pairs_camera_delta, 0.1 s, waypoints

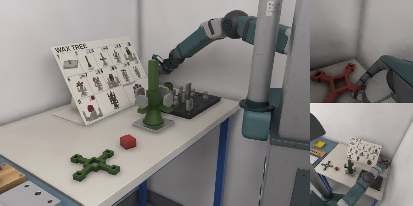R -24 -97 1471, -55 78 29, 2 -34 94, 1, tips 15 35 124, 16 58 125, 6 44 71. Base. Camera 1220, 1 -94 -34

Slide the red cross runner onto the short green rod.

position x=+0 y=+0 z=+0 rotation rx=+0.0 ry=+0.0 rz=+0.3 grip=-1 thumb thumb_x=+1 thumb_y=+16 thumb_z=-5 index index_x=+2 index_y=-16 index_z=-6 middle middle_x=+0 middle_y=+0 middle_z=-4 | base forward=+0 left=+0 turn_left=+0.0
